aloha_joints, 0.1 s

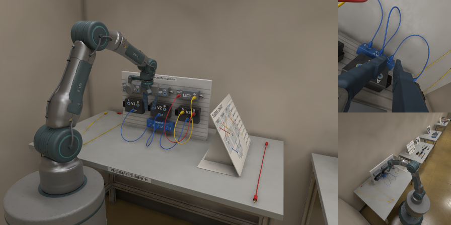R joints 5 20 98 10 51 -33, 608 -19 185, 20 12 -97, -38 92 3, 20. Torso joints 75. Base. Camera -523 -722 593, 85 43 -31, 46 -89 3
[0.091, 0.351, 1.707, 0.175, 0.893, -0.576, 0.22, 0.075, 0.000, 0.000, 0.000]

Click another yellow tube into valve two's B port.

[0.071, 0.317, 1.738, 0.221, 0.970, -0.805, 0.22, 0.075, 0.000, 0.000, 0.000]
